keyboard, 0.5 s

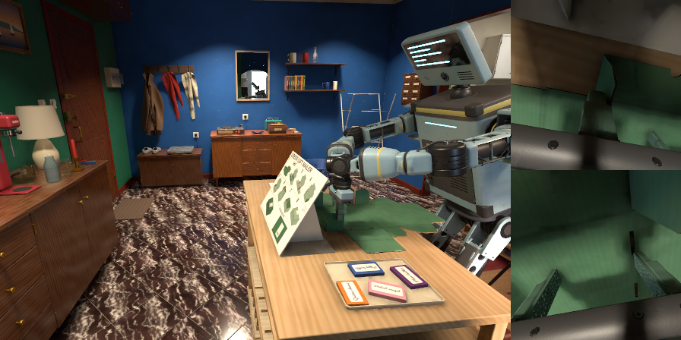R 378 515 1170, 16 99 2, -11 0 99, 96. L 317 468 975, 0 100 0, -11 0 99, 0. Base. Camera 1351, 0 28 96, 100 1 0

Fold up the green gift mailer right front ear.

R> x1 L> a5 f36 w40
